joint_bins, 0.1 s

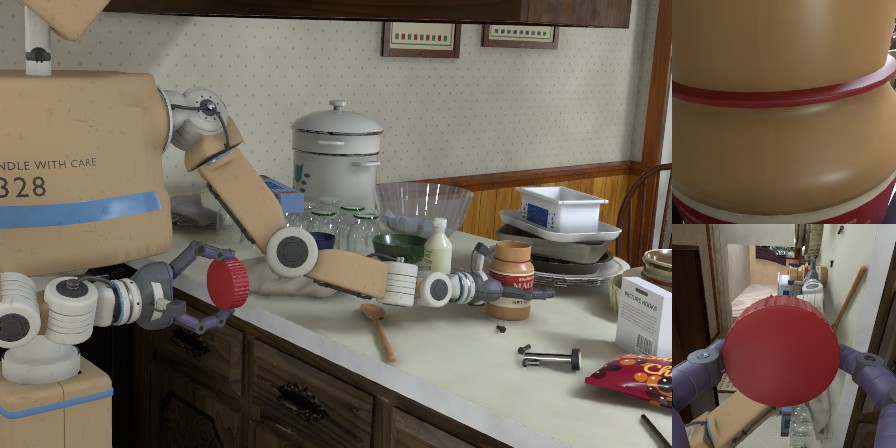R joints 72 18 -110 90 20 18 -109, 370 129 168, 0 100 0, 0 0 -100, 64, tips 0 -42 145, 0 39 146. L joints 31 17 57 52 23 9 77, 350 844 58, 18 98 -7, 98 -18 0, 112, tips 0 64 146, 0 -65 146. Torso joints 564. Camera 1432 -561 527, -75 63 -21, 64 77 4

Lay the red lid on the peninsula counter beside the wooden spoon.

128 128 128 128 128 128 128 100 128 128 128 128 128 128 124 120 127 142 130 122 126 227 128 128 128 128 128 128 128
